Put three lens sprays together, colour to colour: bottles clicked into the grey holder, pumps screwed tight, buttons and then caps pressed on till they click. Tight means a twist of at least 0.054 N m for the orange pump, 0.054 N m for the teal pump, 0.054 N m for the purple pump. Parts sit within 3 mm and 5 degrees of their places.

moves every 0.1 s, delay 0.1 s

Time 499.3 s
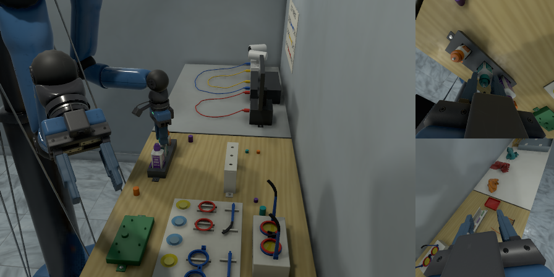C530 R458589359541558430414500449054e406615446 L458672543500600500552500415032e386611577

L500500500500449500500
L499500500500468500500
hold
hold
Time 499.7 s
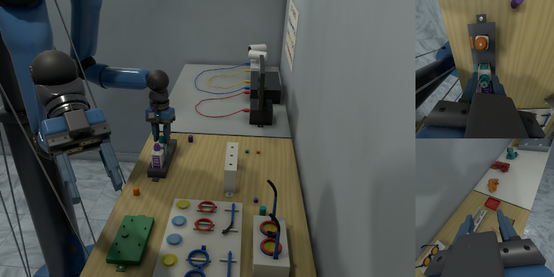C530 R458589359541558430414500449054e406615446 L458672543500600500595500468032e386611577

L500499500500500500487
hold
hold
hold
hold
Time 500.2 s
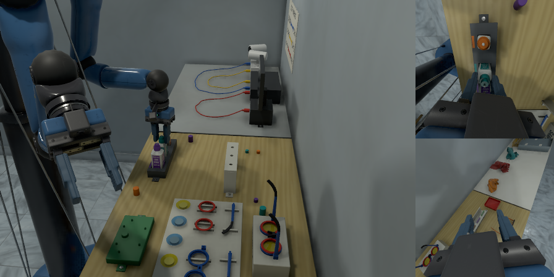C530 R458589359541558430414500449054e406615446 L458671543500600500595500468023e386611577

hold
L500500500500504500500
L500500500500523500500
L500500500500544500500
